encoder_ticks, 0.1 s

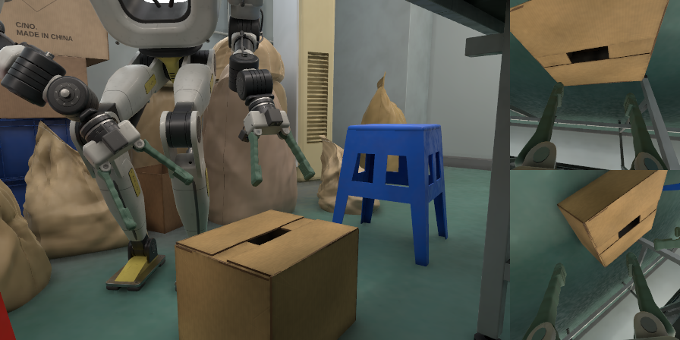R joints 65 9 -77 70 -29 -20 72, 409 122 344, 3 63 -77, -58 64 50, 124. L joints -6 -7 2 110 19 -32 10, 277 362 368, 45 28 -85, -53 85 0, 124. Torso joints 208. Camera 1071 344 507, -99 -6 -15, -6 100 -1
2783,2153,1174,2844,1720,1816,2864,124,1974,1967,2068,3304,2268,1688,2159,124,208

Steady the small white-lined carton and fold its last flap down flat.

done
